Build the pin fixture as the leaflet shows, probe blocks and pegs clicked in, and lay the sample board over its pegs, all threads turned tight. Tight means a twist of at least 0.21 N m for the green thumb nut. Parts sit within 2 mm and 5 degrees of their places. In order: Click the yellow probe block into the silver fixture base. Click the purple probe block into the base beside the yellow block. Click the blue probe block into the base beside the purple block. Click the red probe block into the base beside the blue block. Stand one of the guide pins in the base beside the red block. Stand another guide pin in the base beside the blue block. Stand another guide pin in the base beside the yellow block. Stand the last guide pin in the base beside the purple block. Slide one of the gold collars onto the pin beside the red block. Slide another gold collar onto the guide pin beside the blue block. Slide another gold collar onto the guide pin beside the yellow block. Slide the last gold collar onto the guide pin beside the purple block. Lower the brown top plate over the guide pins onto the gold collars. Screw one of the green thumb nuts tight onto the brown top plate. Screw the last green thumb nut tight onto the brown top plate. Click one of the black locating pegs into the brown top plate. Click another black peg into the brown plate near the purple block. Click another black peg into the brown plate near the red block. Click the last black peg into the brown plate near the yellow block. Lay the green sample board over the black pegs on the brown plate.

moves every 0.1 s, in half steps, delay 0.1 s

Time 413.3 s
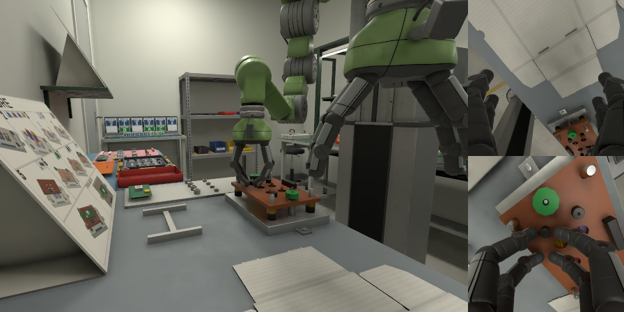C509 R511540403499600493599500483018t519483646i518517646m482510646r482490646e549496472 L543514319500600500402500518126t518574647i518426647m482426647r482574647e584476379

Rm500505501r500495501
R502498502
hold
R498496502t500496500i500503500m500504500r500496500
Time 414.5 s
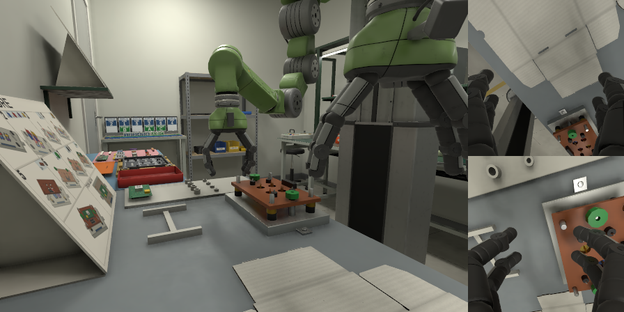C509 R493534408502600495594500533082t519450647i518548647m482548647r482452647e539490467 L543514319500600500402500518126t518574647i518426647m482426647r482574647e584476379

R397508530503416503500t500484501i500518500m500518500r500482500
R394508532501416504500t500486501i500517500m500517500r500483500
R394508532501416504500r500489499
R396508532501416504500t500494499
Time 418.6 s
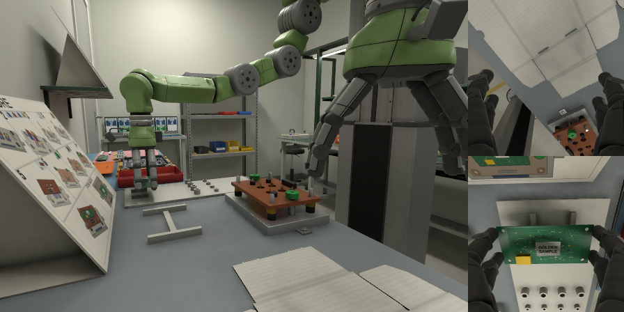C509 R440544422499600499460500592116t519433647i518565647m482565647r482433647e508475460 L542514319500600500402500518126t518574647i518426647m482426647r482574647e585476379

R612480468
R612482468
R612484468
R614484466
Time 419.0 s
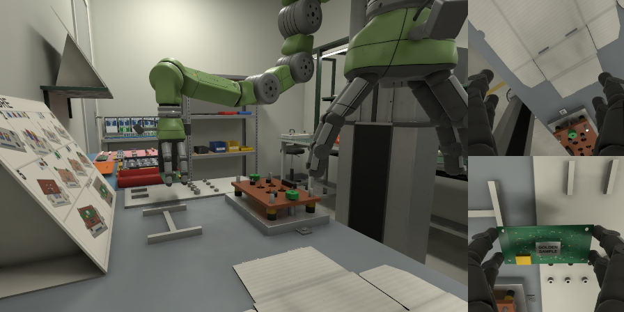C509 R461539416499600499460500592116t519433647i518565647m482565648r482433647e524481462 L543514319500600500402500518126t518574647i518426647m482426647r482574647e585476379

R614484468
R612482468e553500510 Le498502500
R612482468
R612482466
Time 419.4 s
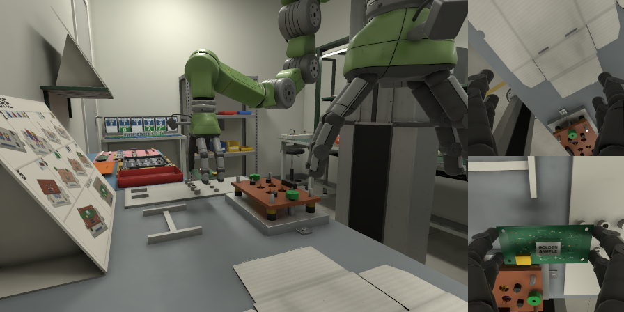C509 R484535409499600499460500592116t519433647i518565647m482565648r482433647e537484465 L543514319500600500402500518126t518574647i518426647m482426647r482574647e584476379

R614486468
R610486467
R606488468
R592500474
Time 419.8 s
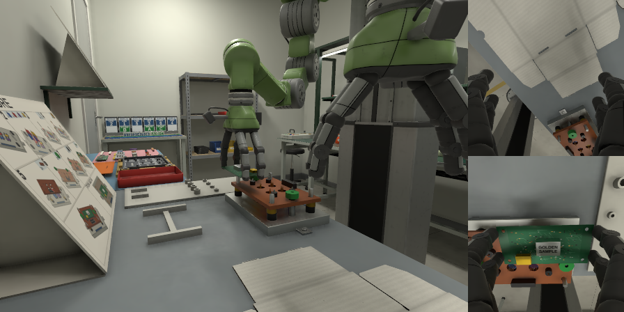C509 R507532402499600500460500592116t519433647i518565647m482565648r482433647e546484467 L543514319500600500402500518126t518574647i518426647m482426647r482574647e584476379

R569516483
R541526491
R517528498
R506522501
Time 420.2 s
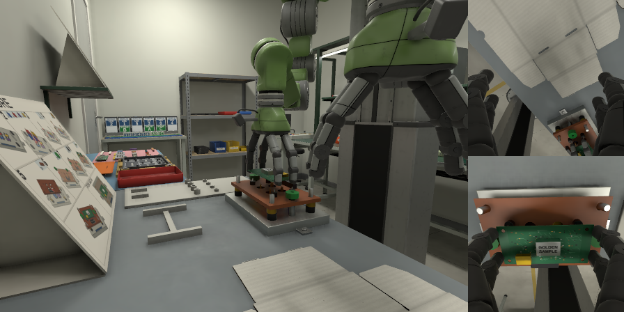C509 R522534397499600500460500592116t519433647i518565647m482565648r482433647e550486468 L543514319500600500402500518126t518574647i518426647m482426647r482574647e584476379

R502510502
hold
hold
hold
hold
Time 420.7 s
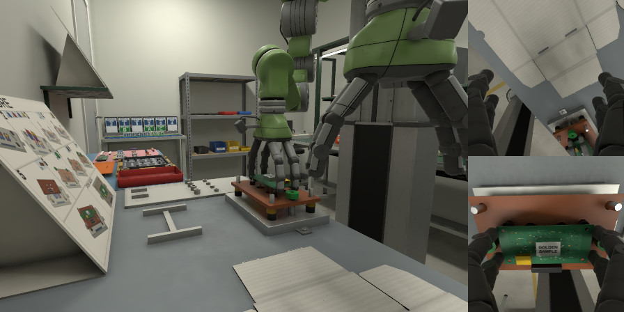C509 R522537397500600500460500592116t519433647i518565647m482565648r482433647e550487468 L543514319500600500402500518126t518574647i518426647m482426647r482574647e584476379

R499500504498502502500
R499502504
R499502504498502502500
hold
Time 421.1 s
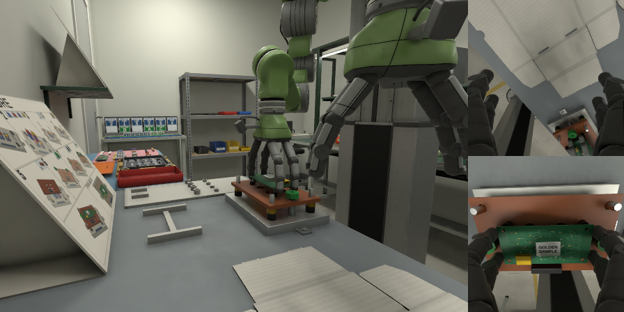C509 R522538397499600499461501592116t519433647i518565647m482565648r482433647e550487469 L543514319500600500402500518126t518574647i518426647m482426647r482574647e584476379

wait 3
R502500502
R501502504
R502504502
R502504502
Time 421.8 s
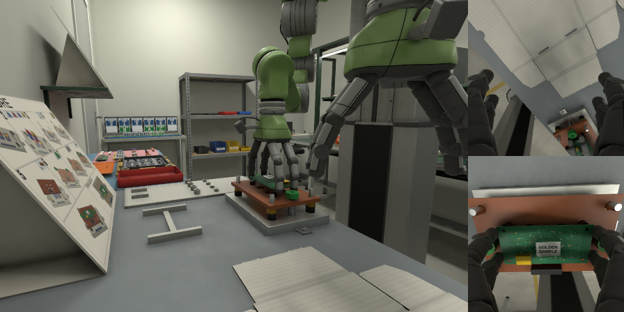C509 R522538397499600498461501592116t519433647i518565647m482565648r482433647e550488469 L543514319500600500402500518126t518574647i518426647m482426647r482574647e584476379

R502504502
R502504502
R502504502
R502504502
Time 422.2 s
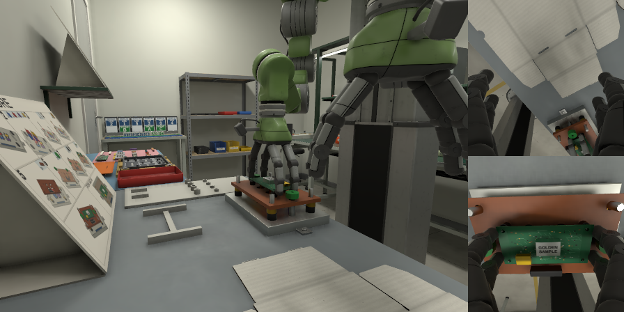C509 R522539397499600498461501592116t519433647i518565647m482565648r482433647e551488470 L543514319500600500402500518126t518574647i518426647m482426647r482574647e584476379

hold
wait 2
Rt500502500i500496501m500496501r500504501
R500500502500502500500t500501500i500500501m500500501r500501500
Rt500499500i500501500m500501500r500499500
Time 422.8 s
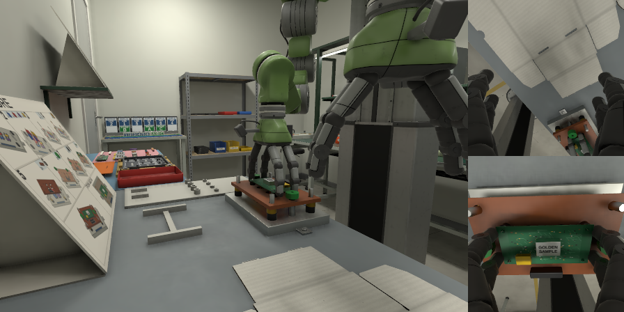C509 R522540397499600498461501592117t519432647i518565647m482565648r482433647e551488470 L543514319500600500402500518126t518574647i518426647m482426647r482574647e584476379

R502498502500500500500t500498500i500501500m500501500r500498500
Rt500498500i500502500m500502500r500498500
R502496502
R500482502t500499500i500502500
R500462502m500501499
R502440502i500501499m500501499
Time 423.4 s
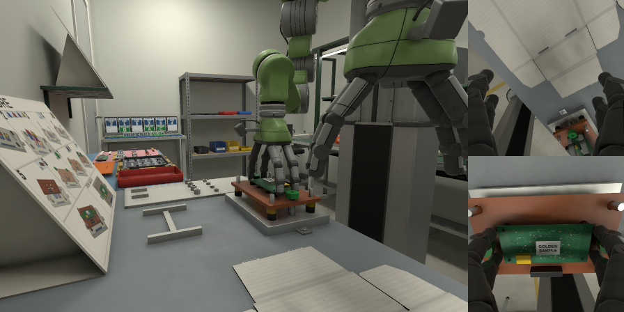C509 R522539397499600499462501592123t519430647i518569647m482569648r482430647e550488469 L543514319500600500402500518126t518574647i518426647m482426647r482574647e584476379

R502428502500502500500
R502422502i500501500m500501500r500499500
R500418502i500501500m500501500
R500420502
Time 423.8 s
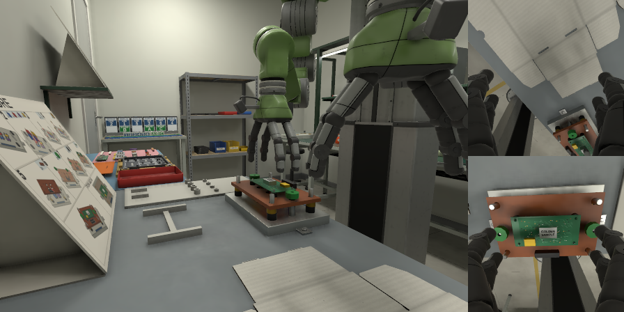C509 R522523397499600498462502593125t519429647i518570647m482570647r482430647e550480468 L543514319500600500402500518126t518574647i518426647m482426647r482574647e584476379

R502426502
R502442502
R502458502
R502478502
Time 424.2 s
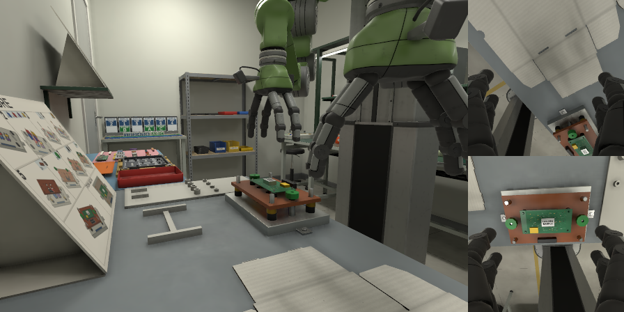C509 R522509397499600498462501593125t519429647i518570647m482570647r482429647e549473466 L543514319500600500402500518126t518574647i518426647m482426647r482574647e584476379

hold
hold
hold
hold
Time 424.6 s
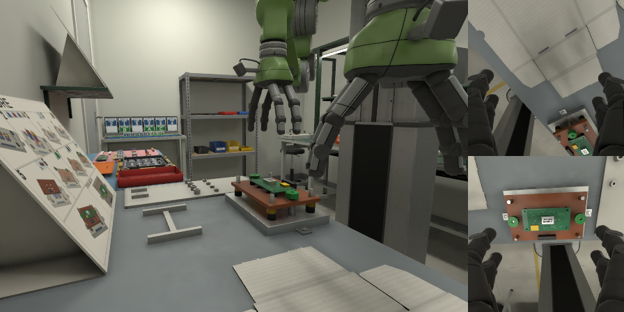C509 R522508397499600498462501593125t519429647i518570647m482570647r482429647e549472466 L543514319500600500402500518126t518574647i518426647m482426647r482574647e584476379

hold
hold
hold
hold
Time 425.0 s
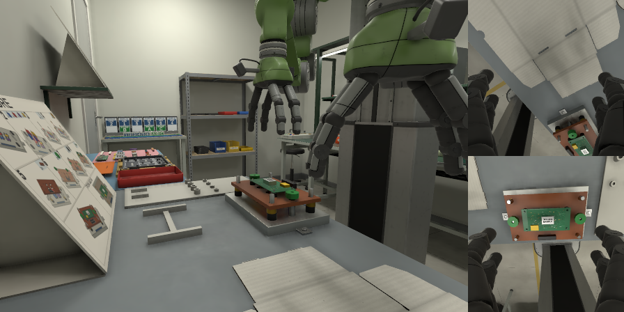C509 R522508397499600498462501593125t519429647i518570647m482570647r482429647e549472466 L543514319500600500402500518126t518574647i518426647m482426647r482574647e584476379

hold
hold
hold
hold
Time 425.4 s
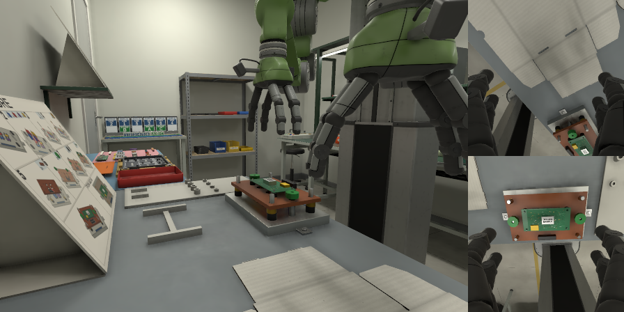C509 R522508397499600498462501593125t519429647i518570647m482570647r482429647e549472466 L543514319500600500402500518126t518574647i518426647m482426647r482574647e584476379

done
